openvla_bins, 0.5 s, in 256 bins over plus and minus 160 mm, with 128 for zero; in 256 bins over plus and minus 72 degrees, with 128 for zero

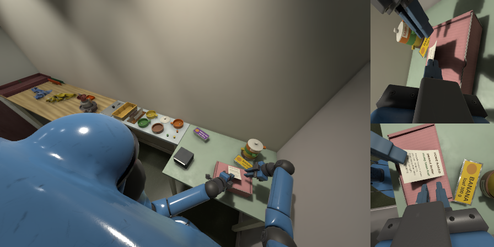R 389 312 776, -41 44 80, 42 -68 59, 20. L 287 326 766, 72 1 70, -21 96 20, 0. Base. Camera 919, 0 -70 -72

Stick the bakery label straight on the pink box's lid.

97 123 158 124 126 119 23 125 151 141 128 128 128 2 128 128 128
